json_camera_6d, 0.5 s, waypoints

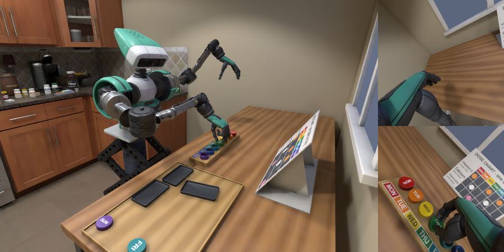R 154 65 1020, 1 94 34, 97 8 -22, 14, tips 15 33 123, 23 61 125, 6 63 125, -10 40 66, -21 39 59. L 256 -309 1308, 1 94 34, -100 1 1, 96, tips 15 12 123, 21 -106 124, 4 -106 125, -13 -107 122, -28 -104 102. Base. Camera 464, 0 -94 -34
{"right": {"position": [0.154, 0.065, 1.020], "rotation": [0.237, -0.335, 0.912, 0.972, 0.076, -0.224], "gripper": 0.014, "thumb": [0.015, 0.033, 0.123], "index": [0.023, 0.061, 0.125], "middle": [0.006, 0.063, 0.125], "ring": [-0.010, 0.040, 0.066], "little": [-0.021, 0.039, 0.059]}, "left": {"position": [0.256, -0.309, 1.308], "rotation": [-0.011, 0.338, -0.941, -1.000, 0.006, 0.013], "gripper": 0.096, "thumb": [0.015, 0.012, 0.123], "index": [0.021, -0.106, 0.124], "middle": [0.004, -0.106, 0.125], "ring": [-0.013, -0.107, 0.122], "little": [-0.028, -0.104, 0.102]}, "base": [0.000, 0.000, 0.000]}

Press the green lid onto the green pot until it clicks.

{"right": {"position": [0.139, 0.058, 0.985], "rotation": [0.237, -0.330, 0.914, 0.972, 0.084, -0.222], "gripper": 0.051, "thumb": [0.015, 0.014, 0.125], "index": [0.024, 0.080, 0.126], "middle": [0.006, 0.080, 0.126], "ring": [-0.010, 0.040, 0.066], "little": [-0.021, 0.039, 0.060]}, "left": {"position": [0.258, -0.309, 1.307], "rotation": [-0.011, 0.339, -0.941, -1.000, 0.005, 0.013], "gripper": 0.096, "thumb": [0.015, 0.012, 0.123], "index": [0.021, -0.106, 0.124], "middle": [0.004, -0.106, 0.125], "ring": [-0.013, -0.107, 0.122], "little": [-0.028, -0.104, 0.102]}, "base": [0.000, 0.000, 0.000]}
